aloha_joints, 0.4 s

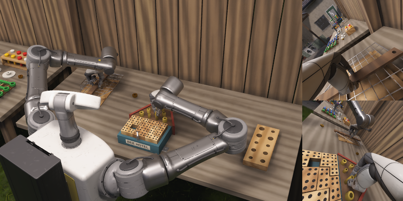R joints 85 50 -69 122 79 -55 29, 562 28 94, 1 3 -100, 41 91 3, 0, tips 17 40 134, 17 63 135, 7 49 68, -11 47 60. L joints 91 74 -97 102 85 -105 153, 611 479 44, 0 0 -100, 33 -94 0, 11, tips 15 -31 134, 17 -68 135, 7 -48 68, -11 -46 61. Torso joints 579. Base. Camera -511 -834 1188, 62 51 -60, 61 -79 -4
[1.592, 1.290, -1.691, 1.787, 1.482, -1.834, 2.667, 0.11, 0.015, -0.031, 0.134, 0.017, -0.068, 0.135, 0.007, -0.048, 0.068, -0.011, -0.046, 0.061, 1.480, 0.874, -1.208, 2.132, 1.370, -0.961, 0.506, 0.00, 0.017, 0.040, 0.134, 0.017, 0.063, 0.135, 0.007, 0.049, 0.068, -0.011, 0.047, 0.060, 0.579, 0.000, 0.000, 0.000]

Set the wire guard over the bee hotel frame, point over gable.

[1.667, 1.315, -1.682, 1.876, 1.426, -1.824, 2.496, 0.00, 0.018, -0.064, 0.121, 0.023, -0.035, 0.120, 0.007, -0.048, 0.068, -0.011, -0.046, 0.060, 1.438, 0.863, -1.230, 2.136, 1.311, -0.944, 0.513, 0.01, 0.017, 0.039, 0.134, 0.017, 0.064, 0.135, 0.007, 0.049, 0.067, -0.011, 0.047, 0.060, 0.580, 0.000, 0.000, 0.000]
